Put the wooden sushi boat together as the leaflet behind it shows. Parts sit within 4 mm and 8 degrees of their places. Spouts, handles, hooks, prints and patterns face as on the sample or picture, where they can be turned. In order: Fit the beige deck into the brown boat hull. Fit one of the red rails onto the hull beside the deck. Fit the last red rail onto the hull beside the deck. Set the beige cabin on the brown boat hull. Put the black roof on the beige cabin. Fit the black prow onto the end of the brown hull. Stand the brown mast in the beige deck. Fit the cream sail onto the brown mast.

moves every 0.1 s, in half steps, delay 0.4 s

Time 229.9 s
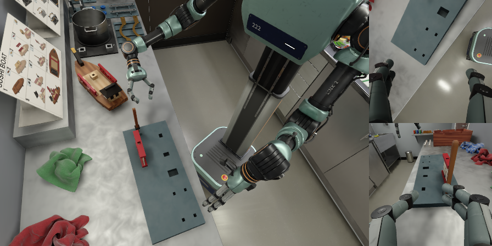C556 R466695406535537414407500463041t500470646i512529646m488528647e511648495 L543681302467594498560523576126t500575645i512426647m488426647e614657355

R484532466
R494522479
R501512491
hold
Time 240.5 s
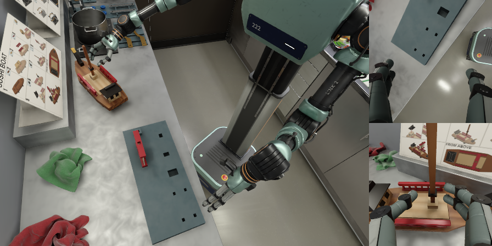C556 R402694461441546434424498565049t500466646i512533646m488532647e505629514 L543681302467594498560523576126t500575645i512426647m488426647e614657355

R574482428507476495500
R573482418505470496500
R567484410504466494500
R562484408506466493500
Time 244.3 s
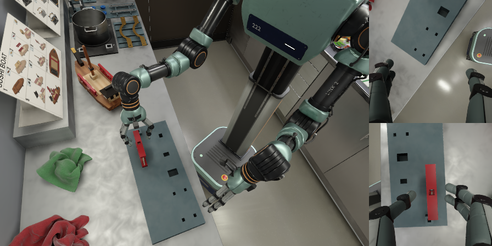C556 R468693353513594468407500463052t500465646i512534647m488534647e516647429 L543681302467594498560523576126t500575645i512426647m488426647e614658355

R502520504t500506500i500495500m500495500
R501514502t500506500i500495500m500495500
R501508502t500506500i500495500m500495500
Rt500506500i500495500m500495500
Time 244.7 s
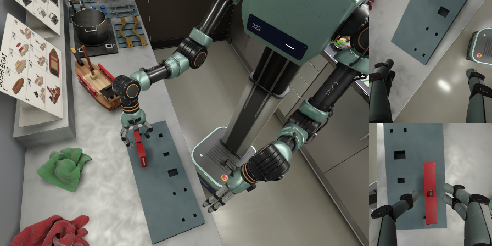C556 R468697352513594468407500462039t500472646i512528647m488528647e516647428 L543681302467594498560523576126t500575645i512426647m488426647e614658355

Rt500506500i500495500m500495500
Rt500506500i500495500m500495500
Rt500506500i500495500m500494500
Rt500506498i500496499m500496499
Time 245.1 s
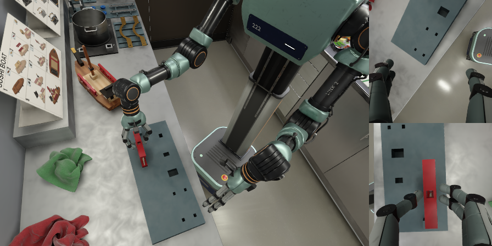C556 R468700352513594468407500462027t500479646i512523647m488522647e516647428 L543681302467594498560523576126t500575645i512426647m488426647e614658355

Rt500516492i500488495m500487495
Rt500526485i500480491m500480491
Rt500529484i500477490m500477490
R503498501m500477490
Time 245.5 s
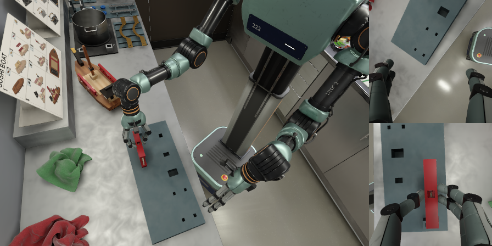C556 R468700352512594468407500463019t500483647i512519647m488519647e516647428 L543681302467594498560523576126t500575645i512426647m488426647e614658355

hold
R503496503i500477490
R502490504
R501480502
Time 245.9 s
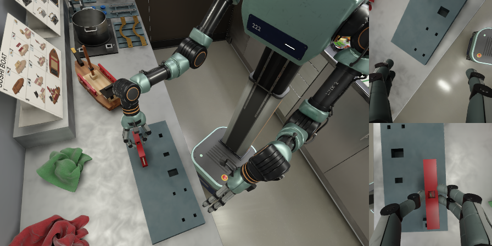C556 R468700352512594468407500463016t500485645i512518646m488518647e516647428 L543681302467594498560523576126t500575645i512426647m488426647e614658355

R501470502
R503464501
R501460502
R500454506502502499500
R489440522502506499500
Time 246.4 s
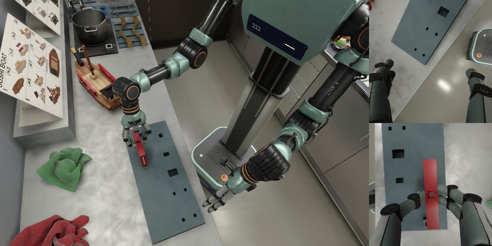C556 R468698353512594468407499463016t500485645i512518646m488518647e516647429 L543681302467594498560523576126t500575645i512426647m488426647e614658355

R477428540500510500500
R462426561500516500500
R455430575500520500500
R449438581502522499500
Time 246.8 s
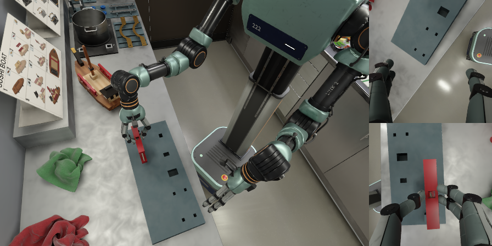C556 R468689353512594469407500464016t500485645i512518646m488518647e516646428 L543681302467594498560523576126t500575645i512426647m488426647e614658355

R446442585502524499500
R442446586500528500500
R444452585501530502500
R443454588501530502500
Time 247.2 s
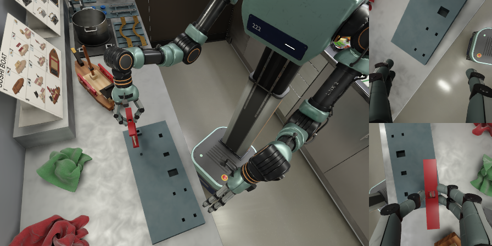C556 R459675365508594467403499475016t500485645i512518646m488518647e510647435 L543681302467594498560523576126t500575645i512426647m488426647e614658355

R443454588500532500500
R443456588500532500500
R441456589500534500500m500476489
R443458588500534500500
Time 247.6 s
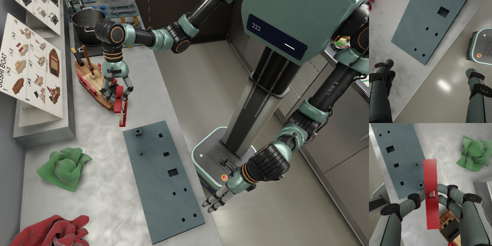C556 R449666381502594467400499492016t500485645i512518646m488518647e501645449 L543681302467594498560523576126t500575645i512426647m488426647e614658355

R443460588500534500500
R441460589500532500500
R439462590500534500500
R441464589500532500500
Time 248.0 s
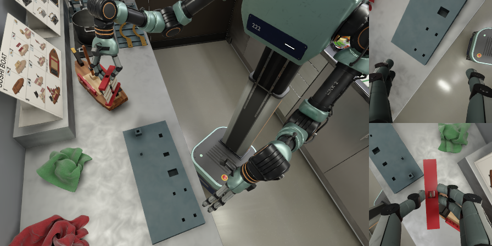C556 R436657399494594468401499515016t500485645i512518646m488518647e492639466 L543681302467594498560523576126t500575645i512426647m488426647e614658355

R441466589501532502500
R439466590501530502500
R439468590500528500500
R439470588500526500500
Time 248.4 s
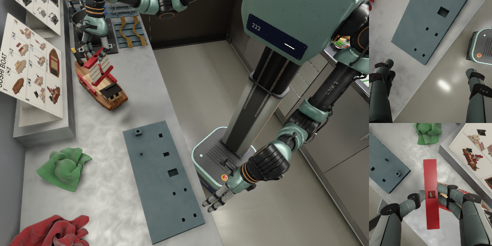C556 R422649419486594470409500541016t500485645i512518646m488518647e486629481 L542681302467594498560523576126t500575645i512426647m488426647e614658355

R442474586501524502500
R446480580499520503500
R454486568499514503500
R467494550501510502500
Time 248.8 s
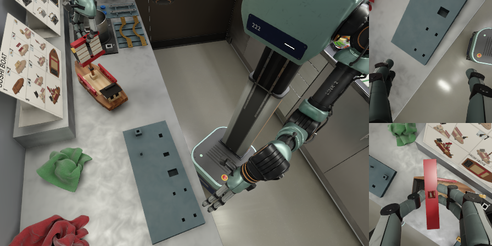C556 R409643438481594473419500559016t500485645i512518646m488518647e483619492 L542681302467594498560523576126t500575645i512426647m488426647e614658355

R479500532501506502500
R493500514
R500498506t500527486
hold
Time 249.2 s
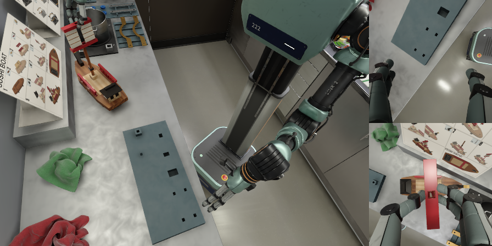C556 R399640452477594475427500568016t500485645i512518646m488518647e481612495 L542681302467594498560523576126t500575645i512426647m488426647e614658355

hold
hold
hold
hold
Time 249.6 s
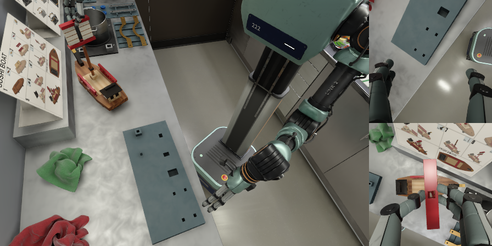C556 R395640456476594476428499570016t500485645i512518646m488518647e481611495 L542681302467594498560523576126t500575645i512426647m488426647e614658355

R507496497
hold
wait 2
R506502498503504503500
R508506494505508507500
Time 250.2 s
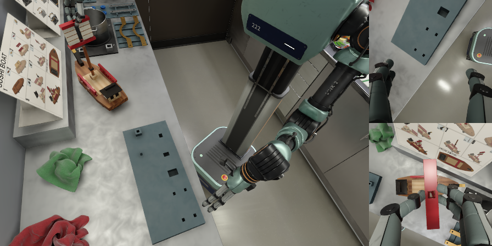C556 R396640456476594476428499570016t500485645i512518646m488518647e481611495 L542681302467594498560523576126t500575645i512426647m488426647e614658355

R508506494
R508504499502504504500
R504506500
R504510500
R503510501
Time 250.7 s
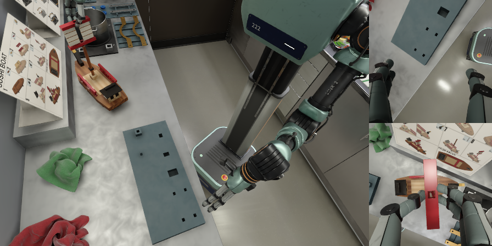C556 R396641456474594478430497571016t500485645i512518646m488518647e482612496 L542681302467594498560523576126t500575645i512426647m488426647e614658355

R504510500
R504516500
R504524500
R504538500
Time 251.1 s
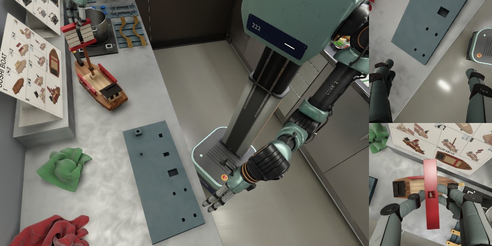C556 R396643455472594480432495573016t500485645i512518646m488518647e482613497 L543681302467594498560523576126t500575645i512426647m488426647e614658355

R504548500
R504558500
R504558500
R504552500
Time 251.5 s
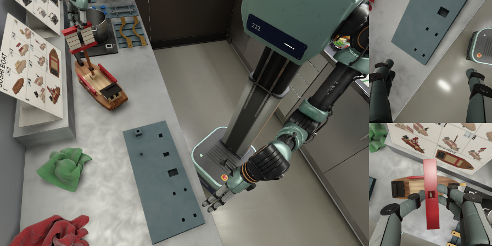C556 R396647455472594480432495573016t500485645i512518646m488518647e483614497 L542681302467594498560523576126t500575645i512426647m488426647e614658355

R504544500
R504530500
R504520500
R504512500
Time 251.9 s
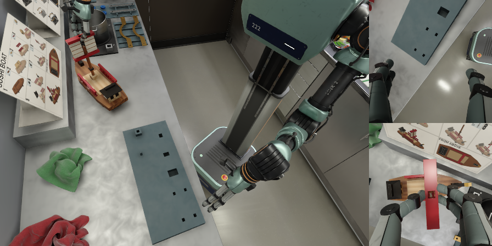C556 R396657455472594480432495573016t500485645i512518646m488518647e485618498 L542681302467594498560523576126t500575645i512426647m488426647e614658355

R504512500
R503514501
R503516501500498500500
R502516499
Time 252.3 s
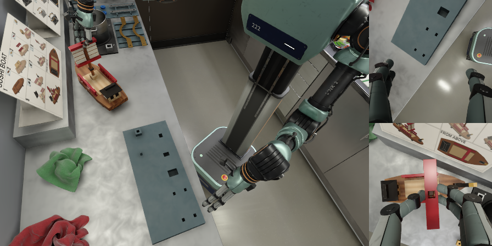C556 R396666455472594480432495573016t500485645i512518646m488518647e486621497 L542681302467594498560523576126t500575645i512426647m488426647e614658355

R502516499500498500500
R503516501
R504518500500498500500
R504518500
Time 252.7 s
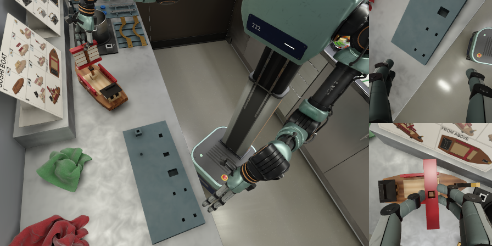C556 R396669455472594480431495573016t500485645i512518646m488518647e487622496 L542681302467594498560523576126t500575645i512426647m488426647e614658355

R503516501
hold
R504498500
hold
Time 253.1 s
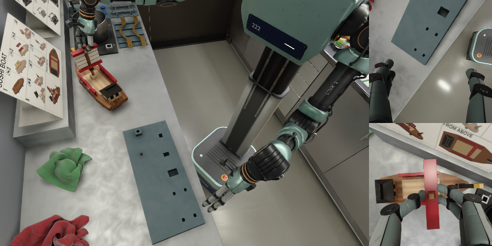C556 R396674455473594479430495572016t500485645i512518646m488518647e487624495 L542681302467594498560523576126t500575645i512426647m488426647e614658355

Rt500526487m500476489
hold
hold
Rt500514495i500488496m500487496
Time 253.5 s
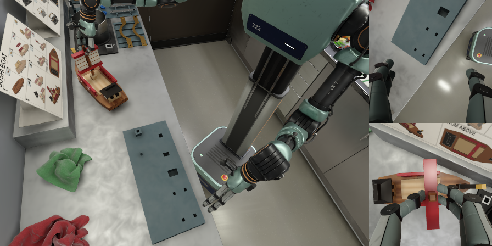C556 R396676455472594479430495571016t500485645i512518646m488518646e487625494 L543681302467594498560523576126t500575645i512426647m488426647e614657355

R504496500t500501500i500500501m500500501
Rt500499500i500501500m500502500
R504494500t500498500i500503500m500503500
R504488500t500497499i500503499m500503499
R504476500t500491499i500508499m500507499
R506456498t500482500i500515500m500515500
R508436494t500477500i500520500m500520500
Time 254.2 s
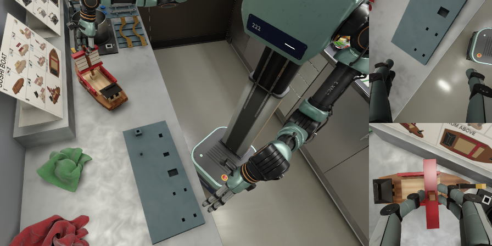C556 R396676455472594479430495571019t500483646i512519647m488519647e487625494 L542681302467594498560523576126t500575645i512426647m488426647e614658355

R520422479i500515500m500516500
R533420460t500490500i500509500
R550434438
R561446423
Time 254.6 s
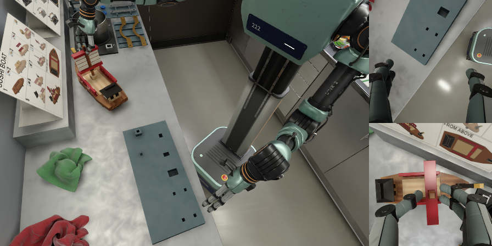C556 R396672455473594479430495571035t500475645i512527646m488526647e487623496 L542681302467594498560523576126t500575645i512426647m488426647e614658355

R563460420
R556468430
R542480448
R531486466
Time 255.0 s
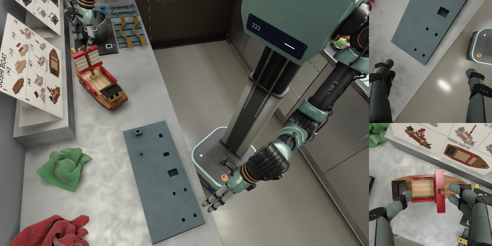C556 R402657448472594479430495571067t500458645i512541646m488541647e486620498 L542681302467594498560523576126t500575645i512426647m488426647e614658355

R517492484
hold
hold
hold
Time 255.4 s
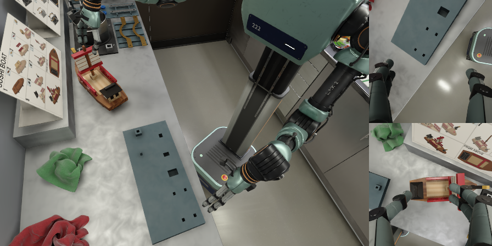C556 R411651434472594479430495571067t500457645i512542647m488542647e486624493 L543681302467594498560523576126t500575645i512426647m488426647e614658355

hold
hold
hold
hold
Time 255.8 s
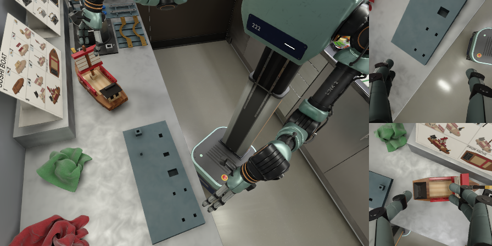C556 R414650431472594479430495571067t500457645i512542647m488542647e486625492 L542681302467594498560523576126t500575645i512426647m488426647e614658355

hold
hold
hold
hold
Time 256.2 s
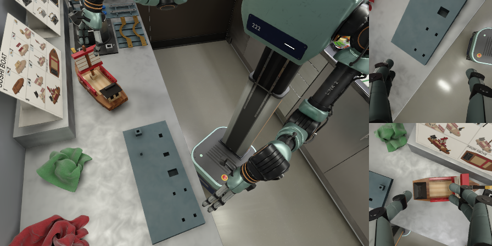C556 R414650431473594479430495571067t500457645i512542647m488542647e486625491 L542681302467594498560523576126t500575645i512426647m488426647e614658355

hold
hold
hold
hold
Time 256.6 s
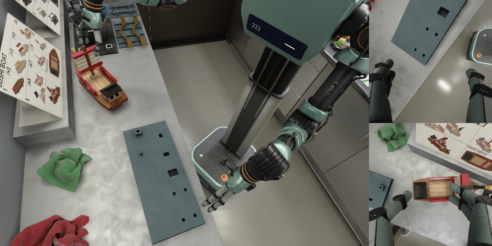C556 R414650431473594479430495571067t500457645i512542647m488542647e486625492 L542681302467594498560523576126t500575645i512426647m488426647e614658355

done
